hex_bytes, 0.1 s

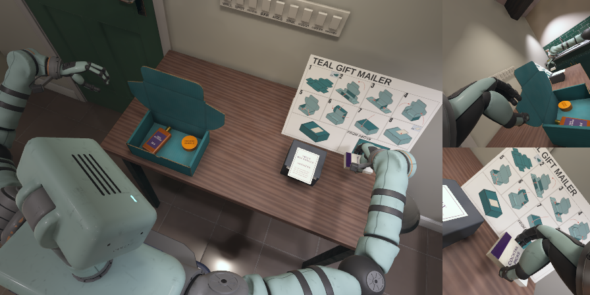R 456 785 398, 0 100 0, 24 -1 97, 51, tips 12 7 104, 18 70 105, 3 71 105. L -358 659 592, 60 79 -13, -78 54 -32, 26, tips 12 -20 104, 18 -58 105, 3 -58 105. Base. Camera 1686, 2 87 49, 100 -2 0

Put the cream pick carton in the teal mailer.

8F77B67D38008008008D480080080080080080080080080080A7A27E881681E71AAE6800800800800800800800800800800800800
